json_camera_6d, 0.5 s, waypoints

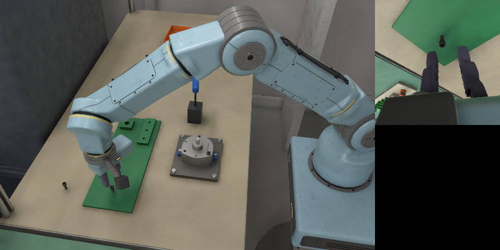R -188 130 834, 1 73 68, 64 -53 56, 25. Camera 727, 0 -73 -68
{"arm": {"position": [-0.188, 0.130, 0.834], "rotation": [-0.768, -0.432, 0.473, 0.640, -0.526, 0.560], "gripper": 0.025}}

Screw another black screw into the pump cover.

{"arm": {"position": [-0.187, 0.144, 0.847], "rotation": [-0.774, -0.432, 0.463, 0.633, -0.526, 0.568], "gripper": 0.022}}
